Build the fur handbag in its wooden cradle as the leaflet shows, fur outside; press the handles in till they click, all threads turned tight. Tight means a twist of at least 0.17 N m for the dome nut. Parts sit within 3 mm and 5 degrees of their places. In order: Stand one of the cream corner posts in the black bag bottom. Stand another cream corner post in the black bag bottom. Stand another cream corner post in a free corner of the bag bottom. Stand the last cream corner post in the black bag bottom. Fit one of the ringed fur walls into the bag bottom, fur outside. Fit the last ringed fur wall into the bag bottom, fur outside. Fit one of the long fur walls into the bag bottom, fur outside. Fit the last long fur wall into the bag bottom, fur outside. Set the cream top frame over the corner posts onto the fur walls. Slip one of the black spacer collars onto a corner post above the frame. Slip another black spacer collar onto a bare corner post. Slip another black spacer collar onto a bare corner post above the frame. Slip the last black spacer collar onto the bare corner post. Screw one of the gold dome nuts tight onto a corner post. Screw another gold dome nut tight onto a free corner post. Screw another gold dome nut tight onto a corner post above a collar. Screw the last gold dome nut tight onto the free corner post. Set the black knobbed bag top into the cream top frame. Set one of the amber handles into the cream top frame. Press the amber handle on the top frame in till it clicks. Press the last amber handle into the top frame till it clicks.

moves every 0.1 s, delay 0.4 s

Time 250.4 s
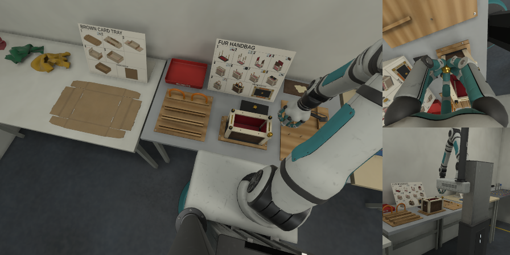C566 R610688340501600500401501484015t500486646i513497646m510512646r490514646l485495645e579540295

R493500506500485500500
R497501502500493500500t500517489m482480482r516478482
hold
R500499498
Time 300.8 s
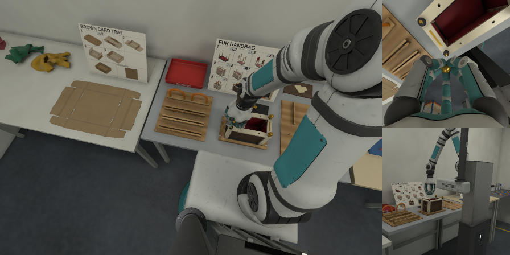C566 R548682337500600499479499402015t500485646i513496646m509512647r491513646l484495646e549531287

R501499499
R501503499
R502509499m480481481
R502515499
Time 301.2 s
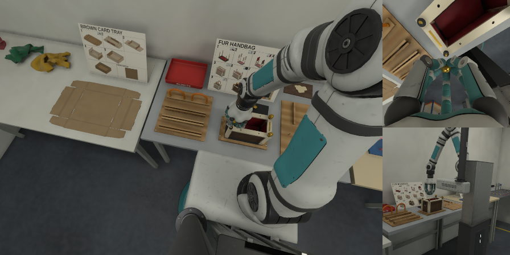C566 R548682337500600499479499402015t500485646i513496646m509512647r491513646l484495646e549531287

R502519500501500500500
R502518500
R501513499
R501508498
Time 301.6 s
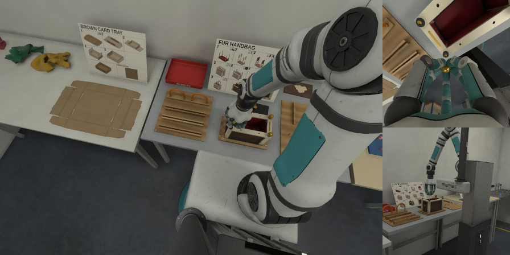C566 R548684337500600499479499402015t500485646i513496646m509512647r491513647l484495646e549532289

R501506498
R501506499
R501506500
R501505499
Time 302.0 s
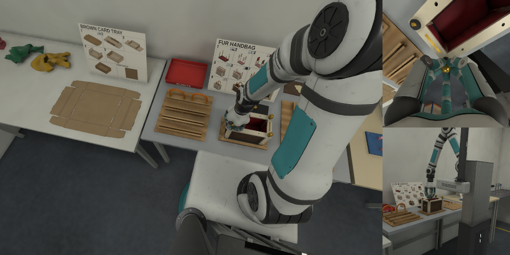C566 R549692337500600500479500402015t500486646i513496646m509512647r491513647l484495646e549535296

hold
hold
R500503498
R499502498i475506483r515477482l524512483
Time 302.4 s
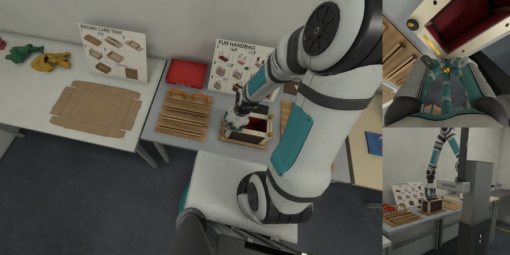C566 R549694337500600500479500402015t500486646i513496646m509512647r491513646l485495646e549537299

hold
hold
R501498498
hold
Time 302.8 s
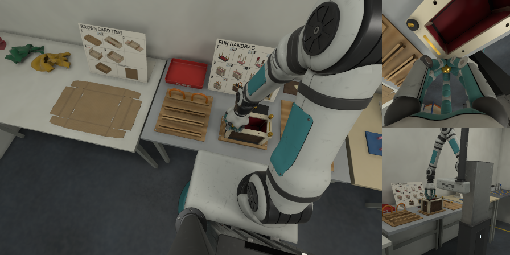C566 R549694337500600500479500402015t500486646i513496646m509512647r491513646l485495646e549537299

hold
hold
hold
R500499498
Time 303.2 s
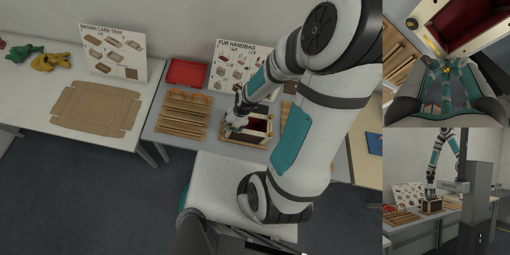C566 R548695337500600500479500402015t500486646i513496646m509512646r490513646l484495646e549537299

hold
hold
R501501498
R501502498
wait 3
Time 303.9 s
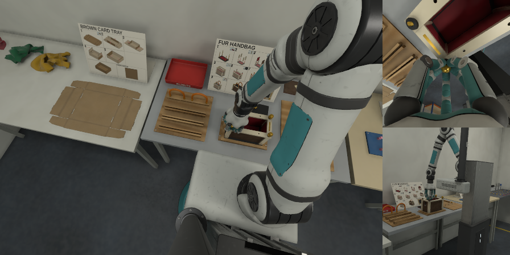C566 R548695336500600500479500402015t500486646i513496646m509512646r490513646l484495646e549537299

R500500497500522500500
R500500497500544500500
R500500497500551500500
R500500497500551500500
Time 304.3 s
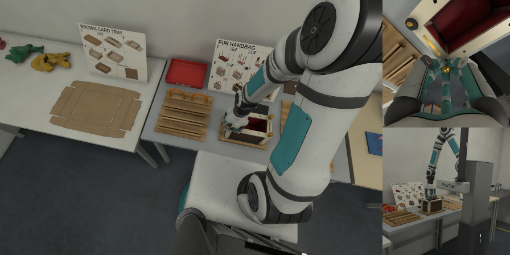C566 R548695336500600500479500402015t500485646i513496646m509512646r490513646l484495646e549537300

R500500497500551500500
R500500497500550500500
R499500497500550500500
R499500497500550500500
